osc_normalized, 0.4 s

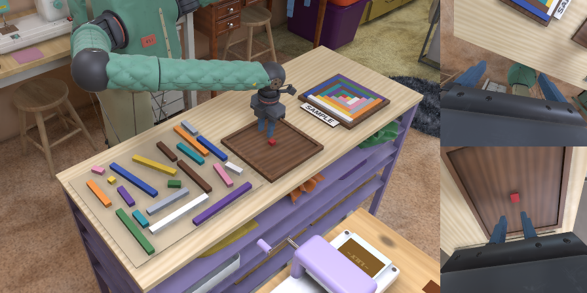R 813 -143 79, 0 0 -100, 98 -17 0, 30. L 629 304 291, 0 0 -100, 0 -100 0, 110. Camera 1385 -1062 983, -47 57 -67, 77 64 0

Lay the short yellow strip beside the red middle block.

[-0.352, -0.577, 0.035, 0.004, -0.014, 0.065, 0.46, -0.006, -0.001, 0.003, 0.000, 0.000, 0.001, -1.00]
